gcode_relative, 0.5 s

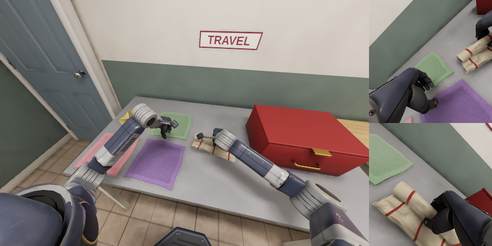R 586 -64 845, 15 0 -99, 99 0 15, 8, tips 16 33 124, 21 57 126, 4 54 125, -13 59 121, -28 52 110. L 527 198 923, 0 0 -100, -100 9 0, 28, tips 15 -25 124, 21 -68 125, 4 -69 125, -12 -69 121, -27 -71 110. Base. Head 12 43. Camera 115 17 1406, 72 15 -68, 20 -98 0

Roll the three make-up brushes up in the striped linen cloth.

T1 G91 G1 X26.4 Y0.0 Z-20.2 A0.0 B-2.7 C0.0 S0.0
T2 G91 G1 X0.0 Y0.0 Z0.0 A0.0 B0.0 C0.0 S28.0
